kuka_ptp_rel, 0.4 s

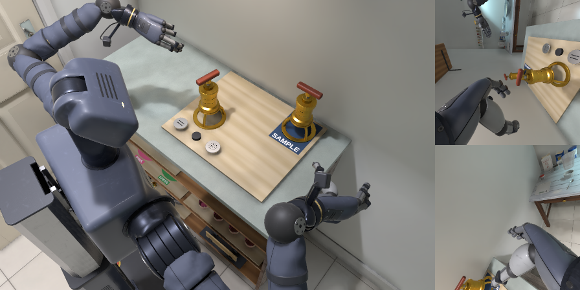R joints 11 71 29 142 -120 85 -50, 455 -331 352, 75 56 -36, 51 -83 -22, 96, tips 15 -12 123, 21 106 124, 4 106 125, -13 107 122, -28 104 102. L joints 112 101 -89 120 125 -55 -87, 445 360 294, 76 -4 -64, -3 100 -9, 61, tips 15 -9 124, 24 -84 125, 7 -84 125, -10 -40 66, -21 -39 60. Torso joints 670. Base. Camera -1 -492 1030, 35 47 -81, 80 -59 0

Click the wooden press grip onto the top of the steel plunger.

R: PTP_REL {A1 0.14, A2 0.12, A3 0.07, A4 0.07, A5 0.17, A6 0.11, A7 0.11}
L: PTP_REL {A1 3.20, A2 1.83, A3 -2.83, A4 0.20, A5 0.55, A6 0.09, A7 -2.42}
L: GRIP(60.5)
